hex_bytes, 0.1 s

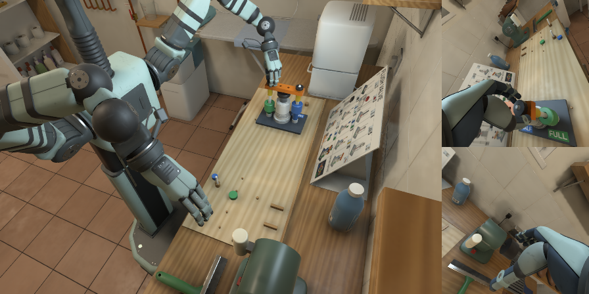R -108 465 279, 0 100 0, 82 0 -57, 81, tips 13 -10 103, 18 89 104, 3 90 105, -11 90 102. L 134 675 932, -1 100 0, -26 0 97, 34, tips 13 -16 104, 20 -63 106, 5 -62 105, -8 -34 54. Base. Camera 883, -7 75 66, 100 9 0

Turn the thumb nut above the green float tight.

7FE8068038008008000008008008008008008008008008008008008007FB7F97FD8037F459D957800800800800800800800800800800800800800800800
